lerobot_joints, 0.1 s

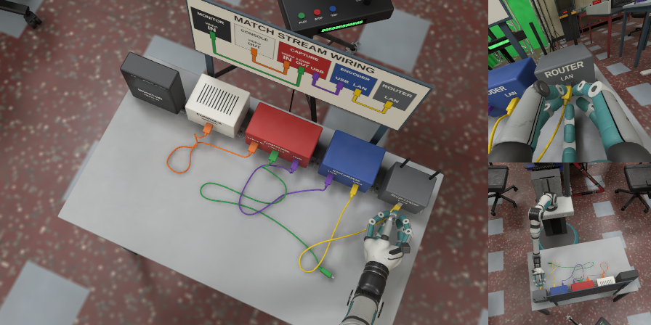R joints 21 55 99 154 51 -8, 792 -190 52, 97 0 -25, -24 -33 -91, 24, tips 0 -20 147, 19 -6 147, 11 16 146, -13 16 147, -19 -6 146. Torso joints 664. Base. Camera 383 51 1403, 27 13 -95, 43 -90 0
{"j1.pos": 21.2, "j2.pos": 54.6, "j3.pos": 99.3, "j4.pos": 153.7, "j5.pos": 51.4, "j6.pos": -7.9, "grip.pos": 15, "thumb_x.pos": 0.0, "thumb_y.pos": -20.0, "thumb_z.pos": 146.7, "index_x.pos": 19.0, "index_y.pos": -5.8, "index_z.pos": 146.5, "middle_x.pos": 11.4, "middle_y.pos": 15.9, "middle_z.pos": 146.3, "ring_x.pos": -12.6, "ring_y.pos": 16.5, "ring_z.pos": 146.9, "little_x.pos": -18.9, "little_y.pos": -6.1, "little_z.pos": 146.4, "t1.pos": 664.0, "forward.pos": 0.0, "left.pos": 0.0, "turn_left.pos": 0.0}

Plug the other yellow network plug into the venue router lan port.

{"j1.pos": 20.2, "j2.pos": 54.5, "j3.pos": 99.7, "j4.pos": 157.0, "j5.pos": 51.5, "j6.pos": -17.2, "grip.pos": 16, "thumb_x.pos": 0.0, "thumb_y.pos": -20.0, "thumb_z.pos": 146.6, "index_x.pos": 19.3, "index_y.pos": -5.8, "index_z.pos": 146.7, "middle_x.pos": 11.6, "middle_y.pos": 16.2, "middle_z.pos": 146.5, "ring_x.pos": -14.2, "ring_y.pos": 16.9, "ring_z.pos": 147.5, "little_x.pos": -18.5, "little_y.pos": -6.1, "little_z.pos": 146.6, "t1.pos": 664.0, "forward.pos": 0.0, "left.pos": 0.0, "turn_left.pos": 0.0}
